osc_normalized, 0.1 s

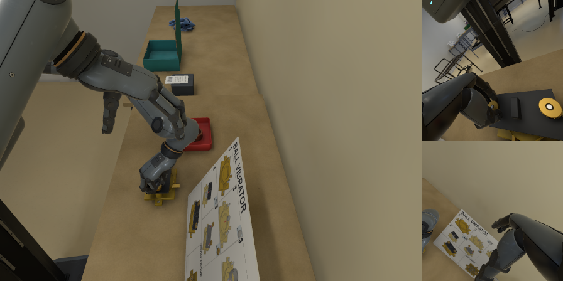R 483 -147 474, 0 0 -100, 100 0 0, 96, tips 17 -13 122, 29 106 123, 6 107 125, -18 107 121. L 447 56 63, 0 -1 -100, 90 43 0, 18, tips 20 -27 123, 25 -61 124, 6 -63 123, -13 -42 57. Base. Camera 550 -532 778, 9 73 -68, 99 -13 -1

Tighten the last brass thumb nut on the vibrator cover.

[0.000, 0.000, 0.000, 0.000, 0.000, 0.000, -1.00, 0.000, 0.000, 0.000, 0.000, 0.000, 0.000, 0.000, 0.000, 0.000, 0.000, 0.000, 0.000, -0.003, 0.003, 0.001, -0.004, -0.010, 0.042, 0.65, 0.002, 0.032, 0.007, 0.000, -0.013, 0.000, 0.000, -0.012, 0.000, 0.000, 0.000, 0.000, 0.000, 0.000, 0.000]
